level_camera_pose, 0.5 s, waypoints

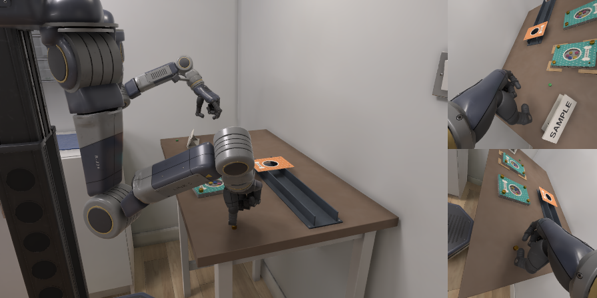R 23 392 606, 0 100 0, 20 0 98, 9, tips 18 29 106, 18 64 107, 6 44 74, -10 40 66, -21 39 59. L -65 314 1206, 1 100 0, -87 1 49, 25, tips 17 -19 106, 16 -74 108, 6 -43 74, -10 -40 66, -22 -39 59. Base. Camera 416, 0 34 94, 100 1 0
R506598401500600500520500598009t500500500i500500500m500500500r500500500l500500500 L484578551501600500413501549025t500500500i500500500m500500500r500500500l500500500 B500500500

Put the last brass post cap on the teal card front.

R505604401500600500520500598010m500500499 Lt499501500i500500499l501500500
